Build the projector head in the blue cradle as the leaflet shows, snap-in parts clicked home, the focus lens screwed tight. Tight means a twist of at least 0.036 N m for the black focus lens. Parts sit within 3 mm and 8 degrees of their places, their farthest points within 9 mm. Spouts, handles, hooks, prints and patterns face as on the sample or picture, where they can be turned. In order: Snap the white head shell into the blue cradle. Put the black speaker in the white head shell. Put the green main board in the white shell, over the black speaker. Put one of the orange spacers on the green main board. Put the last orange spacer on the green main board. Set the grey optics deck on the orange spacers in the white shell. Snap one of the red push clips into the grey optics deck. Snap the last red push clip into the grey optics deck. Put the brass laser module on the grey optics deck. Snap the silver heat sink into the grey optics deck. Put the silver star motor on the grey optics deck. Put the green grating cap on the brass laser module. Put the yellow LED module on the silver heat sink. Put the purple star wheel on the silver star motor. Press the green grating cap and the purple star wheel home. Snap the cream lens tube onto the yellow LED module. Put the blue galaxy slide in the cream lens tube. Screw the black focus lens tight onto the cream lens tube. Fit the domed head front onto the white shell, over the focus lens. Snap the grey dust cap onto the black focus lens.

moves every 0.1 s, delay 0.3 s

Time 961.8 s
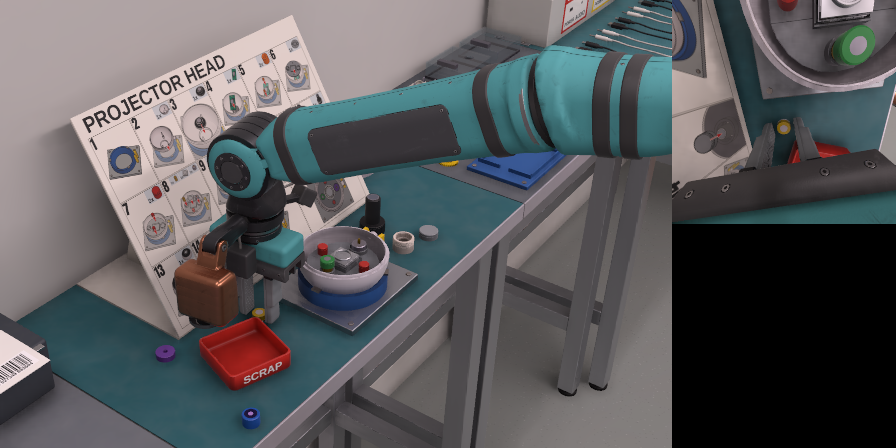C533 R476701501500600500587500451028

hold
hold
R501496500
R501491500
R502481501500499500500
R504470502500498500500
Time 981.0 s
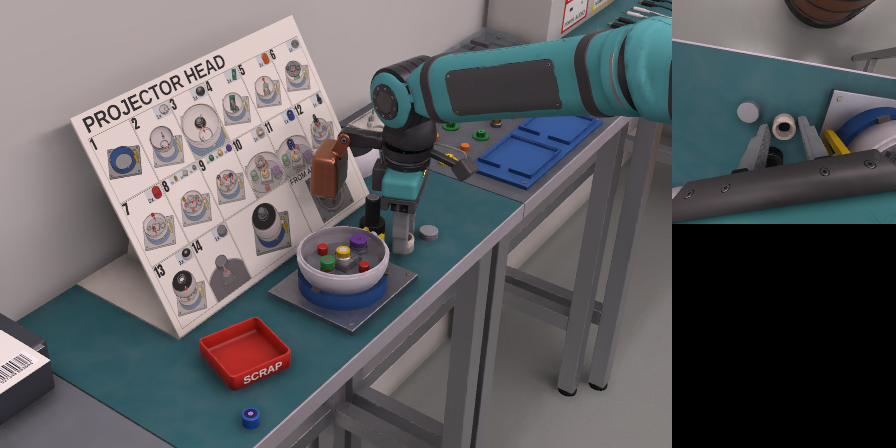C533 R525701541500600500475500403040

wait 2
R500498499
R500493499
R500485499501498500500
R499473497501490500500
R496464493500480500500
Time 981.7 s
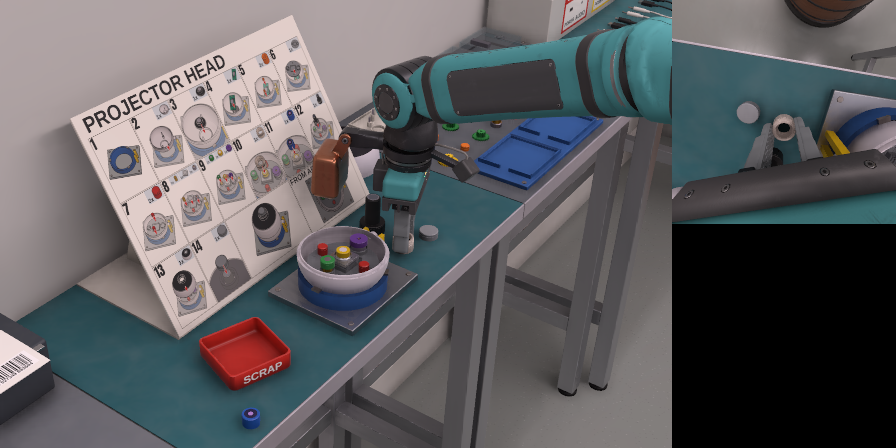C533 R525701541500600500475500403029

R490460487500470500500
R485460481500463499500
R479465474500459499500
R474470469500457500500
R470478464499456500500
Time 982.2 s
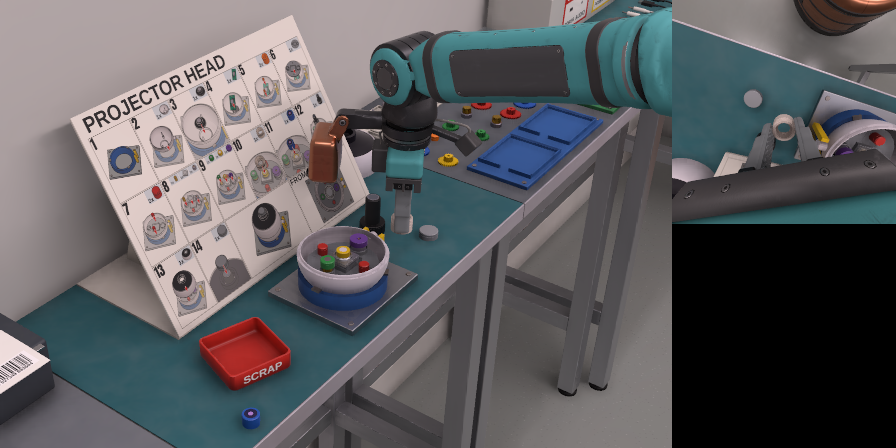C533 R523690540499600500495500400029

R468484461499456500500
R469491462499460500500
R472497466500467500500
R480504476500478500500
R488508485500488501500
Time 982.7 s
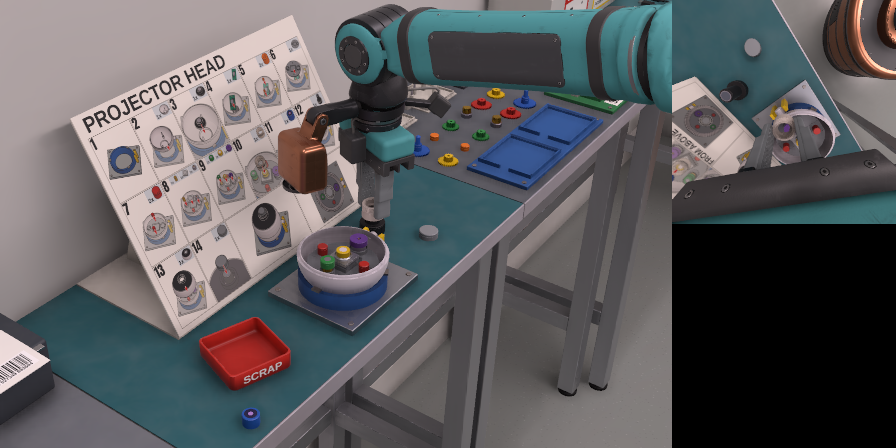C533 R512678527500600500556500417029

R496508493
hold
hold
hold
R500504500
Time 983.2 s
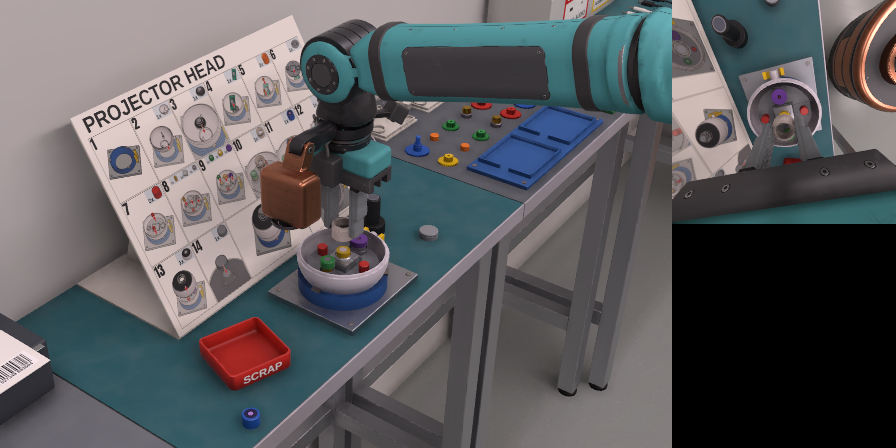C533 R503679517500600501580500440029

R500509500
R501513500
R501513500
R501512500
R501510500
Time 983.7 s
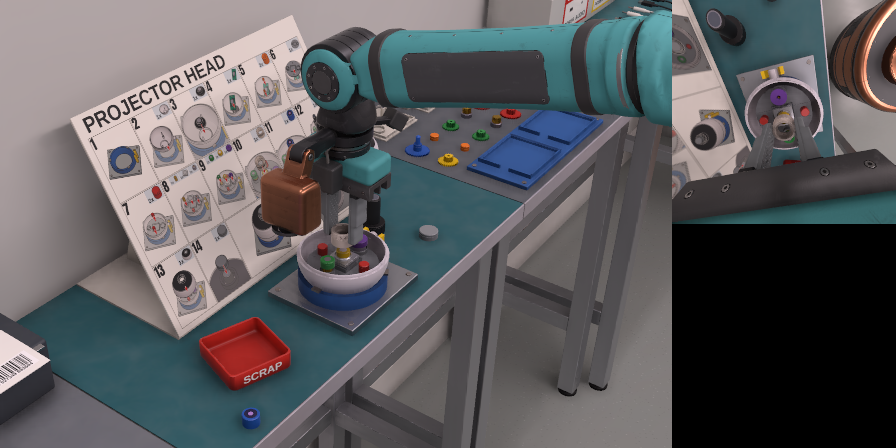C533 R503682517500600500580501440029

R501507500
hold
hold
hold
R500499499500500500510
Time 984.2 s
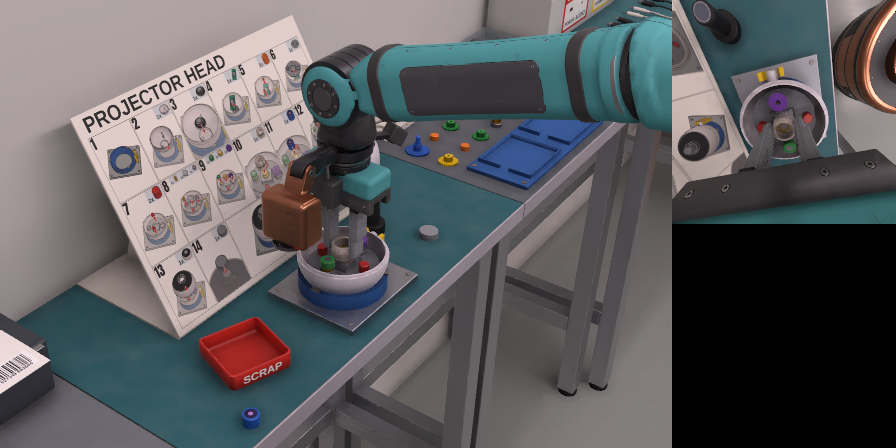C533 R503687517500600500580501440029

R500499499500500500506
hold
hold
R501495500
R501489500
R501485500
